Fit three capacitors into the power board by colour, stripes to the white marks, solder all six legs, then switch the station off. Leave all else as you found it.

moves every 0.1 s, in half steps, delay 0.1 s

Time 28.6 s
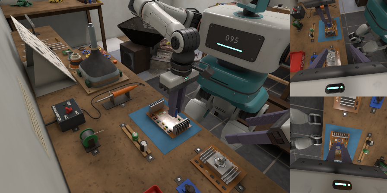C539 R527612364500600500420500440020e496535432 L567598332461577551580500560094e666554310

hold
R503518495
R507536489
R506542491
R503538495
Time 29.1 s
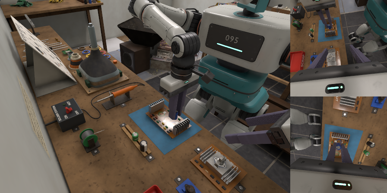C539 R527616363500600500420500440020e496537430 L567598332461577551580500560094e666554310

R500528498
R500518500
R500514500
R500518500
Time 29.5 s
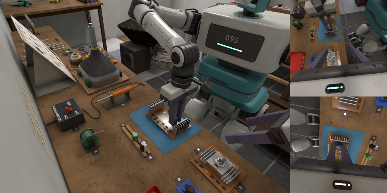C539 R528622362500600500420500440020e496540429 L567598332461577551580500560094e666554310

R500522500500500500500
R500528500
R498532500
R498534502
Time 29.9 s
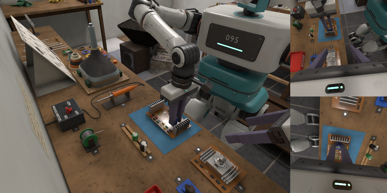C539 R528623362500600500420500440020e496541429 L567598332461577551580500560094e666554310

R495536503
R495536503
hold
hold
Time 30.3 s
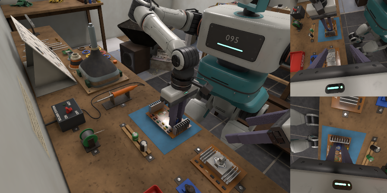C539 R528624362500600499420500440021e496542429 L567598332461577551580500560094e666554310

R495522505
R495514503
R497508503
R497504503
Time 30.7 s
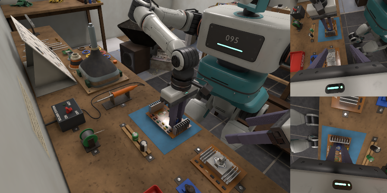C539 R528624362500600499420500440020e496542429 L567598332461577551580500560094e666554310

hold
hold
R497502503500500500500
R497502503498500498500
R497502503495500495500
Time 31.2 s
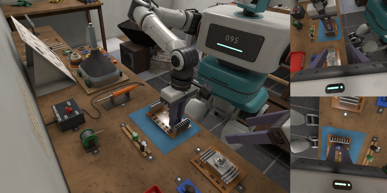C539 R528624362501600498420500440020e496542429 L567598332461577551580500560094e666554310

R497502503493500494500
R497502503493502496500
R497504503497502497500
hold
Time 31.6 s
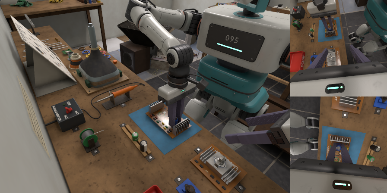C539 R528624362505600493420499440020e493542433 L567598332461577551580500560094e666554310

hold
hold
R500500500500500500500
hold
hold
hold
R500500500500500500513
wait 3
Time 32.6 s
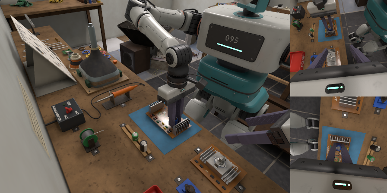C539 R528624362506600492420500440020e492543434 L567598332461577551580500560094e666554310

hold
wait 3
R500498500
R498490502503500503500
R497480503507500506500
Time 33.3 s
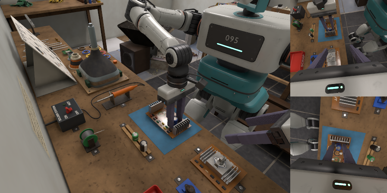C539 R528624362506600492420500440033e492543434 L567598332461577551580500560094e666554310

R500468502509500506500
R500464500507500506500
R500468500505500505500
R500480502505500503500
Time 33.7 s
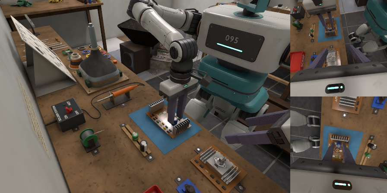C539 R528618362501600498420500440033e495539431 L567598332461577551580500560094e666554310

R500490500
hold
hold
R500502500500500500467
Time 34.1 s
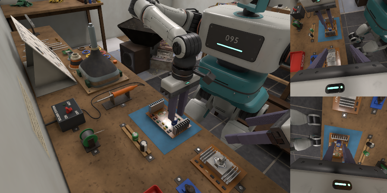C539 R528615363500600500420500440033e497537430 L567598332461577551580500560094e666554310

hold
hold
hold
hold
hold
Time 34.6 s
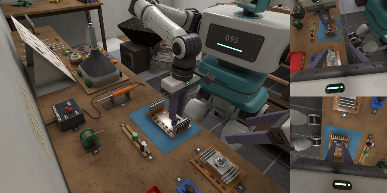C539 R528615363500600500420500440014e497538430 L567598332461577551580500560094e666554310

hold
R500504500
R500510502
R498514502
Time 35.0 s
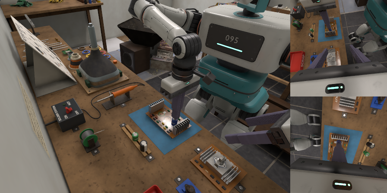C539 R528616363500600500420500440000e497538430 L567598332461577551580500560094e666554310

R498516500
R500516500
R500518500
R500524500
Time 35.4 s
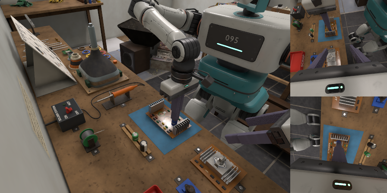C539 R527618363500600500420500440000e496539430 L567598332461577551580500560094e666554310

R500532500
R500538500
R498538500
R498540500
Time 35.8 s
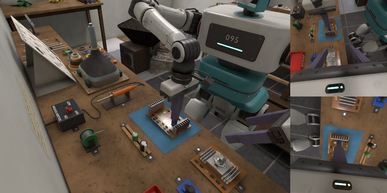C539 R527619363499600500420499440000e496539430 L567597332461577551580500560094e666554310

hold
R500530500
R500516500
R502500500
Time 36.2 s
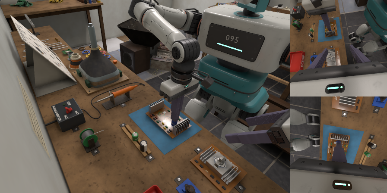C539 R527619363500600500420500440000e496539430 L567598332461577551580500560094e666554310

R502486500
R502482498
R500488498
hold
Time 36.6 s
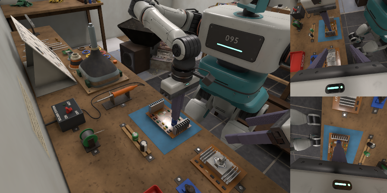C539 R528616363500600500420500440000e496539430 L567598332461577551580500560094e666554310

hold
R500488500500500500533
R497476497500496500500
R485472486500476500500
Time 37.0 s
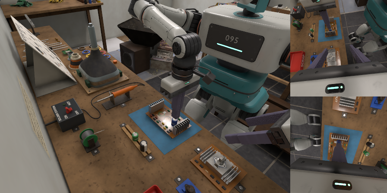C539 R528614363500600500420500440000e496538430 L567598332461577551580500560094e666554310

R469478473500454500500
R461490465500438500500e505512485
R455500461500430500500e506518481
R454504459500428500500e510520476
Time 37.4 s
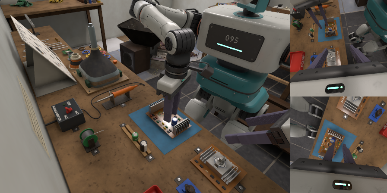C539 R521610356500600500447500415033e497539428 L567598332461577551580500560094e666554310

R452504457500428500500e512524474
R454504457498428502500
R454504459498428502500
R454502457500428502500
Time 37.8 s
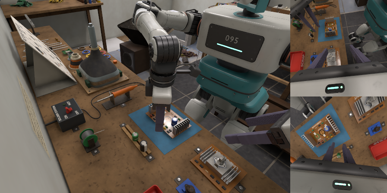C539 R511611347501600500499500400033e500544422 L567598332461577551580500560094e666554310

R454504457500428502500
R458506460500432500500
R462510467500442500500
R476518478498464502500
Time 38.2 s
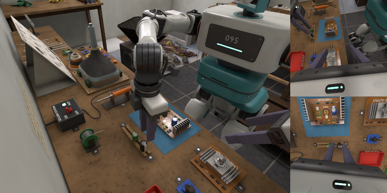C539 R501612338501600501548500412033e506549414 L567598332461577551580500560094e666554310

R490524492498484502500
R497516497
hold
R500500500
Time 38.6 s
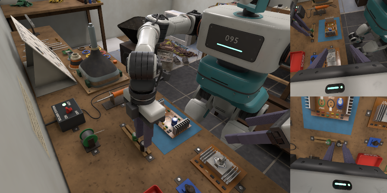C539 R499616336501600500559500419033e509552411 L566598332461577551580500560094e666554310

hold
R498500500
hold
hold
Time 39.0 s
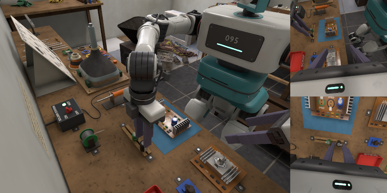C539 R499616336500600500558500419033e509552411 L567598332461577551580500560094e666554310

R500508500
R498516498
R498526498
R500532500
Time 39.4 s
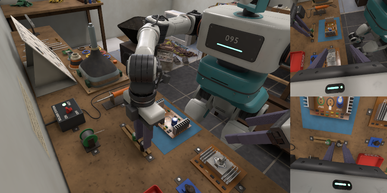C539 R498618336500600500558500419033e509553411 L567598332461577551580500560094e666554310

R500528500
R500520500
R500512500
hold
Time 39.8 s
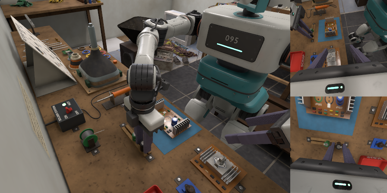C539 R499624336500600500558500419033e508556411 L567598332461577551580500560094e666554310

hold
hold
R500500500500500500467
hold
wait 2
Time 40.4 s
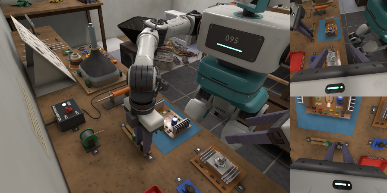C539 R498624336500600500558500419024e508556411 L567598332461577551580500560094e666554310

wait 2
R500492500
R500482500
R502462500
R503440503500504500500
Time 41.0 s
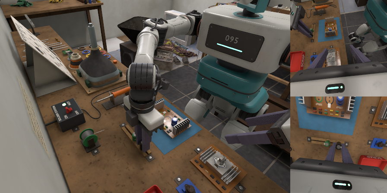C539 R498622336500600500558500419023e508555411 L567598332461577551580500560094e666554310

R511434515500520500500
R523448536502544500500
R530470550502562500500
R535488555500568498500e457470554
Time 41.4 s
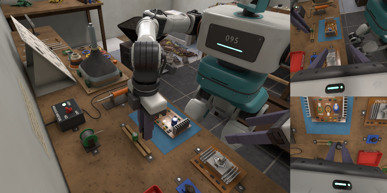C539 R501610340500600500544500410023e506548415 L567598332461577552580500560094e666554310

R537498553500568498500
R535502553500568498500
R535502553500570498500
R535502555500570498500
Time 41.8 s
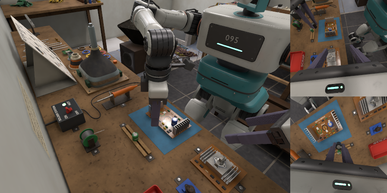C539 R509608351499600499494499400023e497542426 L567598332461577552580500560094e666554310

R535502553502568498500
R535502553502568498500
R534502551500566500500
R531504546500560500500e495474532
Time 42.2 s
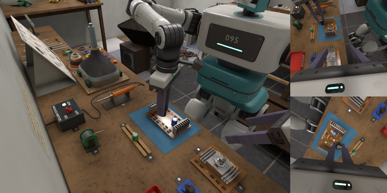C539 R516609363500600500445500416023e493538435 L567598332461576552580500560094e666554310

R523510534500546498500e498484520
R513516517500524498500
R505518507502508498500
hold
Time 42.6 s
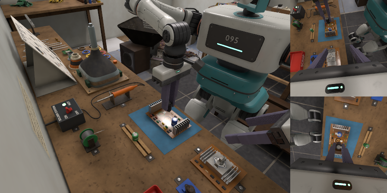C539 R521611371500600499421500439023e492535440 L567598332461577551580500560094e666554310

R500502500500500500500
hold
hold
hold
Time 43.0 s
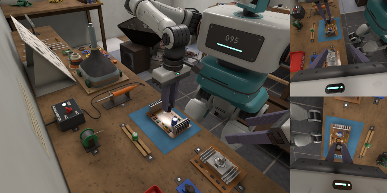C539 R522612371500600500420500440023e492536439 L567598332461577551580500560094e666554310

R501520496
R503542495
R503546497
R500536500
